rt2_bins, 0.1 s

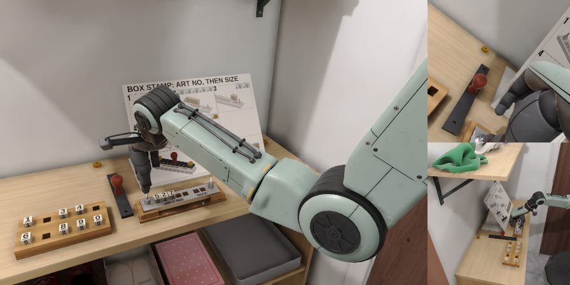R 487 418 89, 2 1 -100, 94 35 2, 19, tips 19 30 148, 20 83 150, 8 52 88, -13 48 79. Camera -139 291 508, 89 -6 -45, -6 -100 3

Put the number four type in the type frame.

0 124 149 128 128 128 128 214 128 128 128 128 128 128 128 128 128 128 128 128
